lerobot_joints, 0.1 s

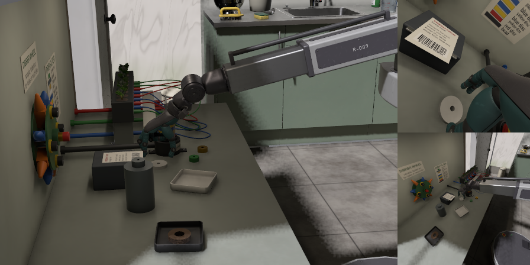R joints 4 77 210 -11 -41 18, 830 -60 844, 0 0 -100, 96 -27 0, 67, tips 15 7 122, 24 89 123, 6 88 123, -9 31 78, -18 32 70. Torso joints 705. Camera 906 1580 1486, -12 -94 -33, -99 13 -2
{"j1.pos": 3.8, "j2.pos": 76.5, "j3.pos": 209.7, "j4.pos": -10.9, "j5.pos": -40.7, "j6.pos": 18.1, "grip.pos": 72, "thumb_x.pos": 15.1, "thumb_y.pos": 6.6, "thumb_z.pos": 122.2, "index_x.pos": 23.6, "index_y.pos": 88.9, "index_z.pos": 122.9, "middle_x.pos": 6.1, "middle_y.pos": 88.3, "middle_z.pos": 122.7, "ring_x.pos": -8.7, "ring_y.pos": 31.2, "ring_z.pos": 77.9, "little_x.pos": -18.1, "little_y.pos": 32.0, "little_z.pos": 69.9, "t1.pos": 705.3}

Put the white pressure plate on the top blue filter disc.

{"j1.pos": 3.8, "j2.pos": 76.3, "j3.pos": 210.2, "j4.pos": -10.9, "j5.pos": -40.5, "j6.pos": 18.2, "grip.pos": 72, "thumb_x.pos": 14.4, "thumb_y.pos": 6.9, "thumb_z.pos": 122.2, "index_x.pos": 23.7, "index_y.pos": 88.9, "index_z.pos": 122.9, "middle_x.pos": 6.1, "middle_y.pos": 88.5, "middle_z.pos": 122.7, "ring_x.pos": -8.5, "ring_y.pos": 31.4, "ring_z.pos": 77.1, "little_x.pos": -18.3, "little_y.pos": 32.4, "little_z.pos": 69.9, "t1.pos": 705.2}
